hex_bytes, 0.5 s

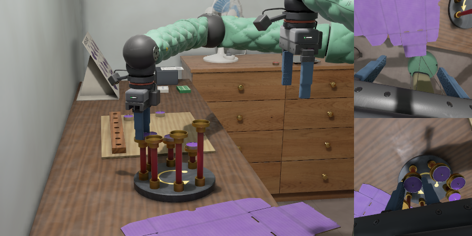R -90 394 1208, 0 100 0, 28 0 96, 36. L 246 224 1000, 0 100 0, -8 0 100, 110. Base. Camera 548, 0 28 96, 100 0 0

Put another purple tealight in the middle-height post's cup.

80A7FC80A7FE7FD81C7E9800800800800800800000800800800
